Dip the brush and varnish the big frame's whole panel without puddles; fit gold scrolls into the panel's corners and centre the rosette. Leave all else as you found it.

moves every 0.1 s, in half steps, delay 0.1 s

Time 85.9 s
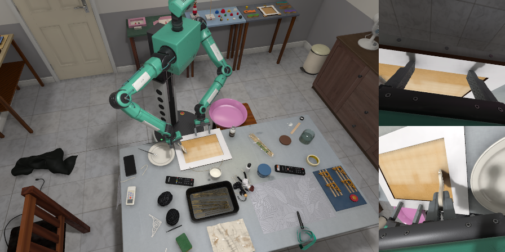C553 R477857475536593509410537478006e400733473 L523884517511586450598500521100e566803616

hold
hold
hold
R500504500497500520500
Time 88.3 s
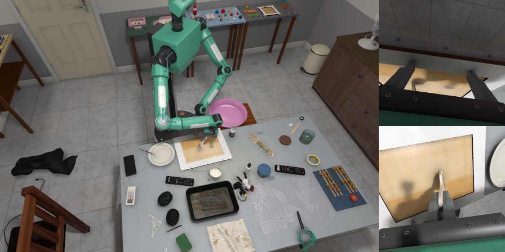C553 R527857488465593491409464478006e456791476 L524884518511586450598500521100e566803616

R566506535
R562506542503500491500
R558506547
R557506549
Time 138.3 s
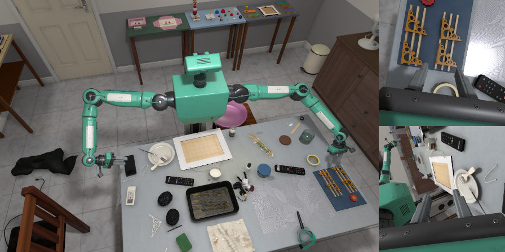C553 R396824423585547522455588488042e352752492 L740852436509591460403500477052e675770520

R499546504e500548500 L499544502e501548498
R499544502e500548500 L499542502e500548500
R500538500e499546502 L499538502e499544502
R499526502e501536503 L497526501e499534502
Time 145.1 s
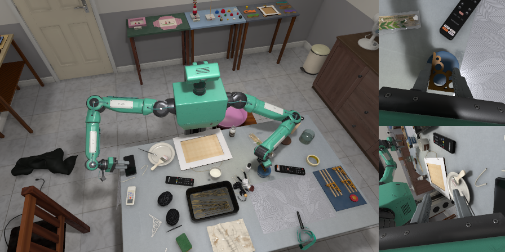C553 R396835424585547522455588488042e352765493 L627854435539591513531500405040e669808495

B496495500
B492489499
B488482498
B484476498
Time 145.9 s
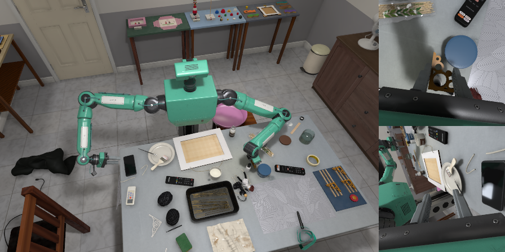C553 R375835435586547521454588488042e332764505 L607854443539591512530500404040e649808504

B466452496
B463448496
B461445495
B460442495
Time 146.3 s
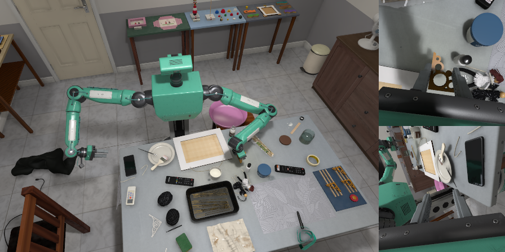C553 R351835448586547520454588489042e309764519 L583854454539591512528500404040e626808514

B459440495
B457439495
B456439494
B457439494
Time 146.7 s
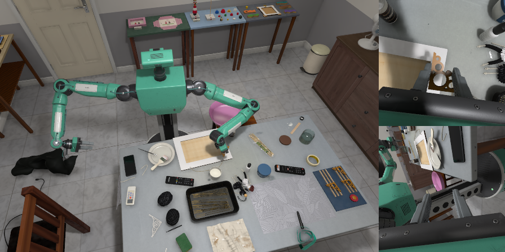C553 R322835465586547519454588490042e281765536 L554854467540591511527500404040e598808526

B457439495
B458440495
B459442495
B461444495
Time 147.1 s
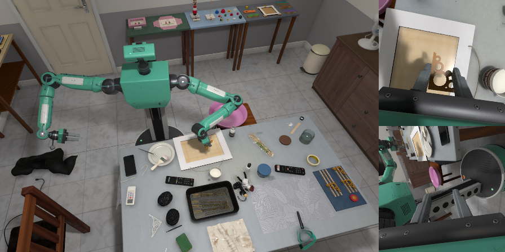C553 R294835482587547518454588490042e254765553 L526853480540591511525500403040e571808539

B463447496
B465450496
B468454496
B471459496
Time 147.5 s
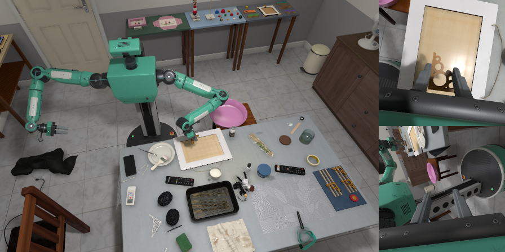C553 R270835496587547517454588491042e231765568 L502853492540591510524500403040e548808550

B475464497
B479470497
B483475498
B487481498
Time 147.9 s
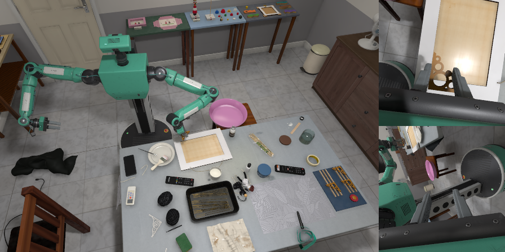C553 R256835506587547516454588491042e218765578 L488853499540591510523500403040e534808557

B490486499
B495493499
hold
hold
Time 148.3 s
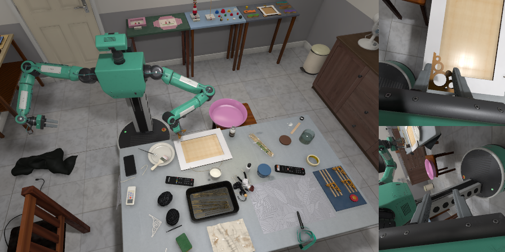C553 R251835508587547515454588491042e214765581 L483853501540591510523500403040e530808559

hold
hold
hold
hold
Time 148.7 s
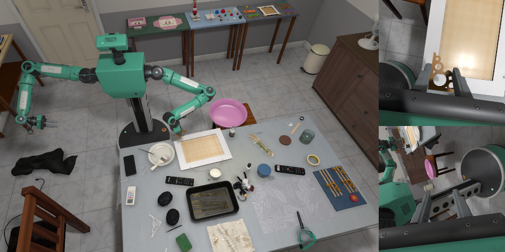C553 R252835508587547516454588491042e214765581 L484854501540591510523500403040e530808558

hold
hold
L501516503
L501534503
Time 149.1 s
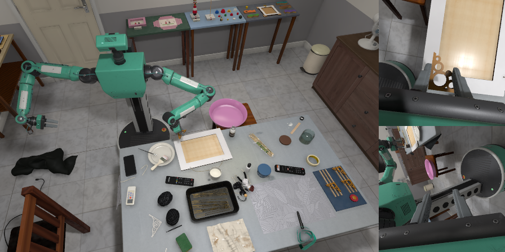C553 R252835508587547516454588491042e214765580 L484855501540591510523500403040e530808559

L501562503500498500500
L503578503499496502500
L503572503
L503548503
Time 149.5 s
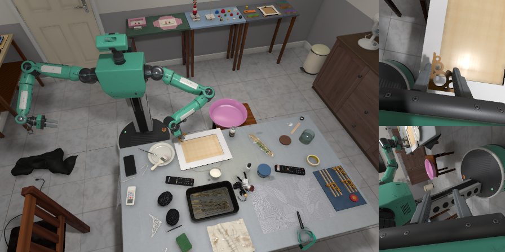C553 R252835508587547516454588491042e214765580 L484869501539591511525501403040e529812560

L501524503498500499500
hold
hold
hold
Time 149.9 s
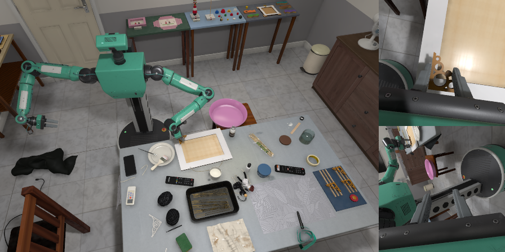C553 R252835508587547516454588491042e214765580 L484872501540591510525500403040e528813560

hold
L508508494
L515520486
L525536475
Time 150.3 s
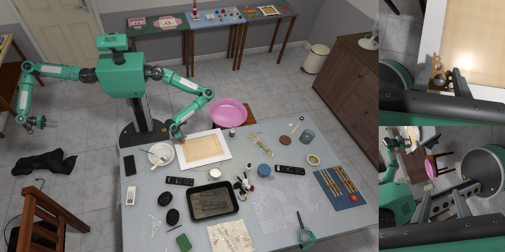C553 R252835508587547516454588491042e214765580 L486874500540591510525500403040e528814560

L532544469
L524544479
L511534491
L503524499
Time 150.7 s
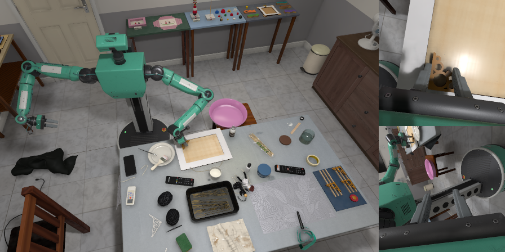C553 R252835508587547516454588491042e214765580 L490883495540591510525500403040e527816560

L500514500
hold
hold
L501500503
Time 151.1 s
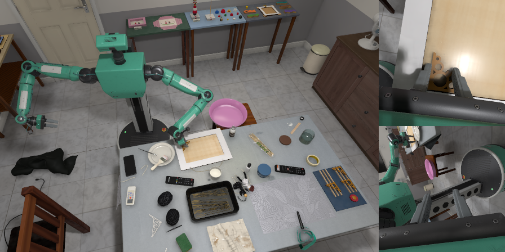C553 R252835508587547516454588491042e214765580 L490884495540591510525500403040e527817560

hold
hold
L501502503
L499504502
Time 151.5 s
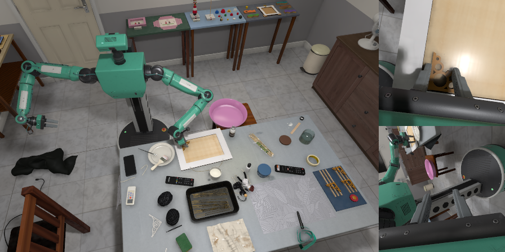C553 R252835508587547516454588491042e214765580 L490885495540591510525500403040e527817560

hold
hold
L499500502
L499498502
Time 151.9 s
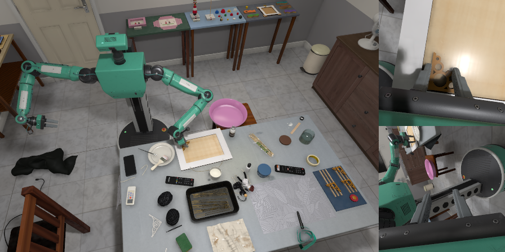C553 R252835508587547516454588491042e214765580 L490885495540591510525499403040e526817560

L497498501
L496498501500498500510
L497498501500498500506
L500500500
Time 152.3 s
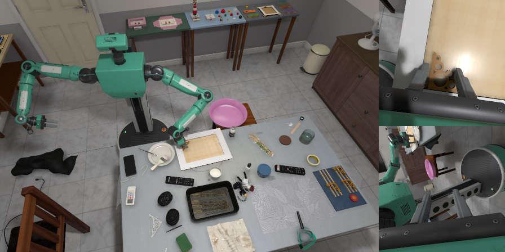C553 R252835508587547516454588491042e214765580 L489885495540591510526500403046e526818559

L502500501
L500498500501500503500
L500496500508500509500
L498496499515500518500
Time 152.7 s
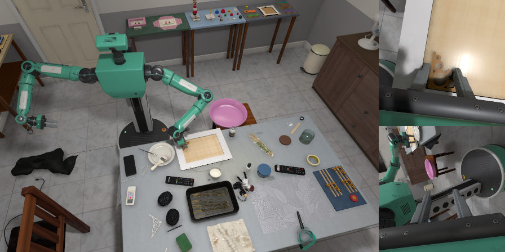C553 R252835508587547516454588491042e214765580 L489884494537592512526503403046e526818559

L500498500512498525500
L502500501504496531500
L505502504498496531500
L502502507495496528500
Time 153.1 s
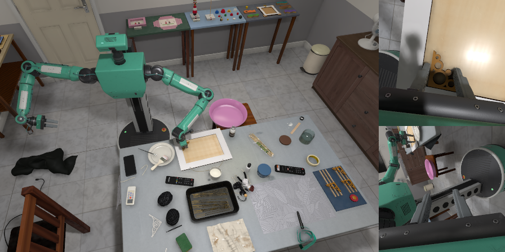C553 R252835508587547516454588491042e214765580 L489884494518597517526512404046e528814562

L498502512494498517500
L492502518
L488500521499500502500
L488500521
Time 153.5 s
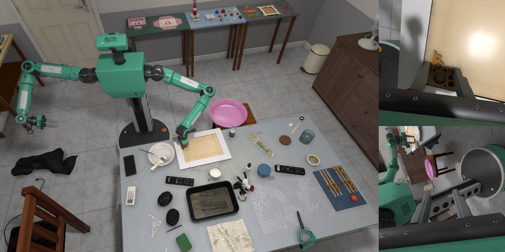C553 R252835508587547516454588491042e214765580 L488885497510598515526512404046e530812566

L490500518
L492500510
L499498502
L507496498
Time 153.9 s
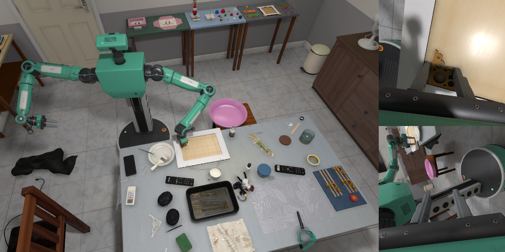C553 R252835508587547516454588491042e214765580 L486885499510598515526512404046e530811567

L508496496
hold
hold
hold
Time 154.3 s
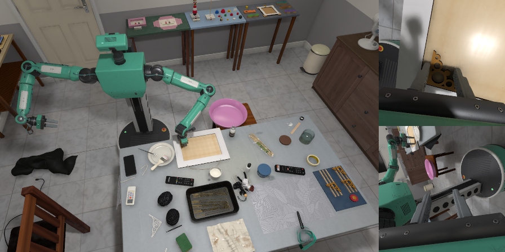C553 R252835508587547516454588491042e214765580 L487884498510598515526512404046e531811567

L499500508500502500500
L495500515500504500500
L493498521500504500500
L493498521500506500500
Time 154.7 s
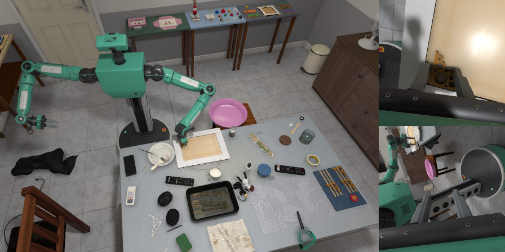C553 R252835508587547516454588491042e214765580 L486884501510598515524512404046e531810568

L494498519500506500500
L492498516500504500500
L492498512500502500500
L493500508
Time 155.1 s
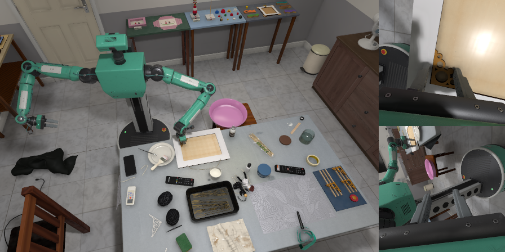C553 R252835508587547516454588491042e214765580 L484884504511598515521512403046e532809569

L499498502
L507496498
hold
L504498499
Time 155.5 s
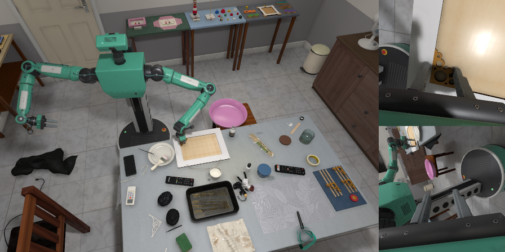C553 R252835508587547516454588491042e214765580 L485884504511598515520512403046e532809569

hold
hold
R501488503 L501486503
R501476503 L502468501500500500506
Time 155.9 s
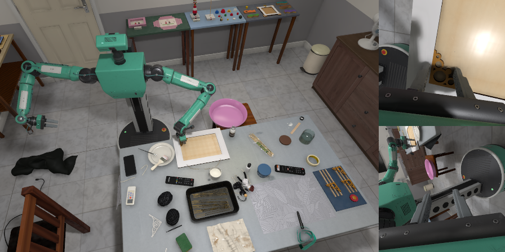C553 R252835508587547516454588491042e214764581 L485883504511598515520512403046e532809569

R501458503 L511438498499502496500
R501446503 L523410495499502491500
R499440502 L528394493500502487500
R499440502 L532392492500502487500
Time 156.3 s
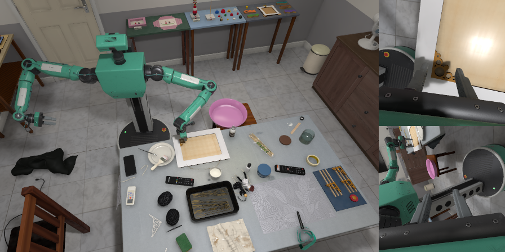C553 R252825508587547516454588491042e214761584 L489866502517598514520511403052e534802569

R502440501 L540400488500504487500e508466496
R502442501 L554414485501504485500e509464499
R501452503 L575442479501502485500e506472502
R501466503 L594468473500502487500
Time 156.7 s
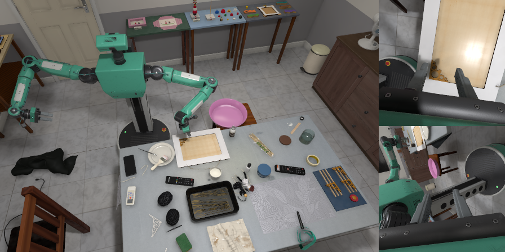C553 R252814508587547515454588491042e215759587 L500849499526595514519509402052e535795570

R502482501 L606484469500502487500
L610490468499504485500
L613492467499504485500
L615490467499504485500
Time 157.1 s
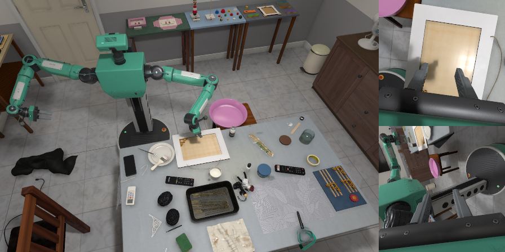C553 R252811508587547516454588491042e215759588 L522846492535593513518507402052e536792571

L613490467498502487500
L613492467498502487500
L613492467499504485500
L613492467497504484500
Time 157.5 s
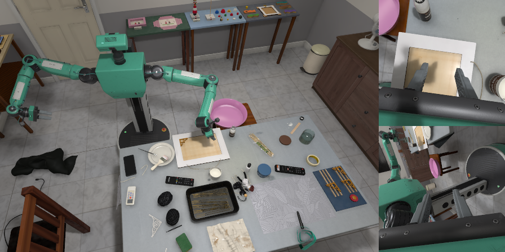C553 R252811508587547516454588491042e215759588 L546844485544589513517506402052e536793570

L611492466497504484500
L612492464499504485500
L612492464499504485500
L613492465497504484500
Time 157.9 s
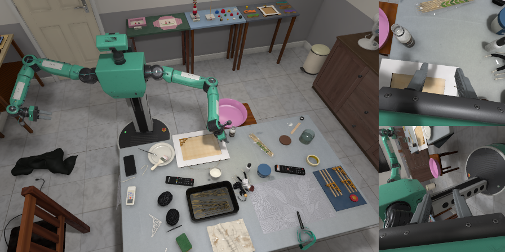C553 R252811508587547516454588491042e215759588 L569842478553584511515504401052e534796564

L613490467497504484500
L611490466499504485500
L609490465499504485500
L605492466499504485500
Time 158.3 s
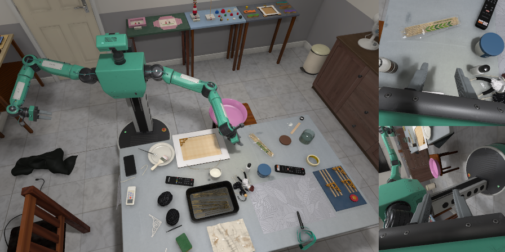C553 R252811508587547516454588491042e215759588 L593840471561579510513502401052e531798554

L583492473498502487500
L555494481497502490500
L527496490
hold
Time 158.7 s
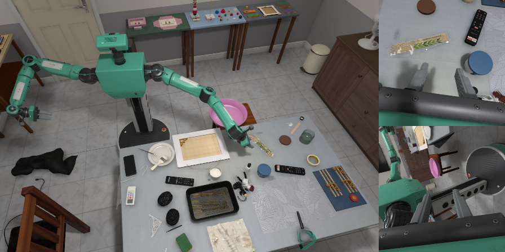C553 R252811508587547516454588491042e215758588 L606839467566575508512500401052e528799546

hold
hold
hold
hold
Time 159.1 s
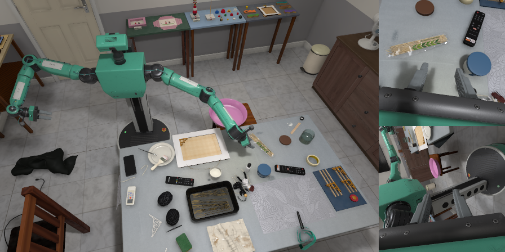C553 R252811508587547516454588491042e215758588 L606839467566575508512500401052e528799546

hold
hold
L499496502
hold
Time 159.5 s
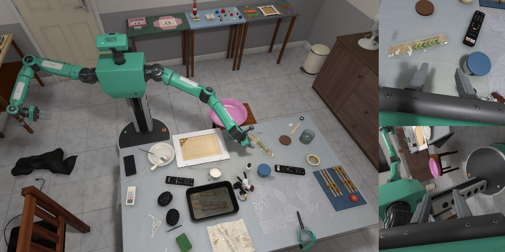C553 R252811508587547516454588491042e215758588 L606839467566575508512500401052e528799546

hold
hold
B501501500
B504505500
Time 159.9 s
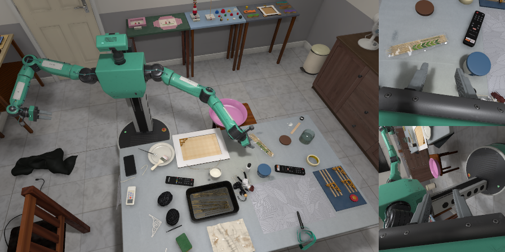C553 R252811508587547516454588491042e215758588 L606839467566575508512500401052e528799546

B508511501
B512517502
L504506499 B516523503
B520528503
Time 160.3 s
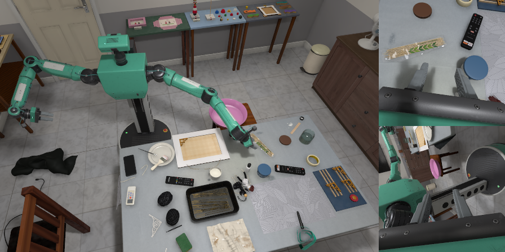C553 R259812503587547516454588491042e222759583 L613839463566574508512500401052e535799542

B524534503
B528539504
B531543505
B534547505
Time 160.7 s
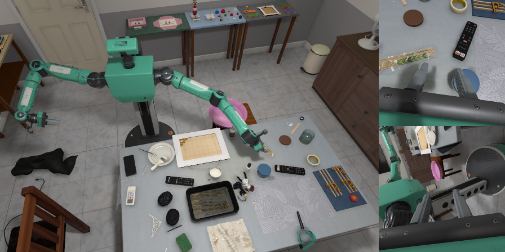C553 R276812492587547517454588491042e239759571 L631839456566575509514500401052e552799534

B536550505
B538554506
B540557507
B542559506
